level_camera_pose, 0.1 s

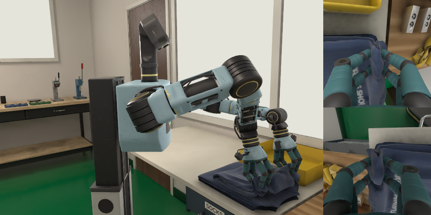R 347 429 863, 18 95 -27, -52 32 79, 10, tips 18 -13 132, 19 14 132, -19 14 131, -19 -14 131. L 509 429 973, 18 95 -27, 53 -32 -79, 10, tips 18 11 132, 19 -15 132, -19 -14 131, -19 12 132. Base. Camera 532, -1 16 99, 100 3 0
R587607466518595473448532579010t500500500i500500500m500500500r500500500 L627607493518595473553468421010t500500500i500500500m500500500r500500500 B500500500

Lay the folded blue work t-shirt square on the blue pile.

R588608464519594471448534578000t500514494i500480491m500481492r500518492 L629608491519594472552466422000t500486494i500520492m500517493r500481491
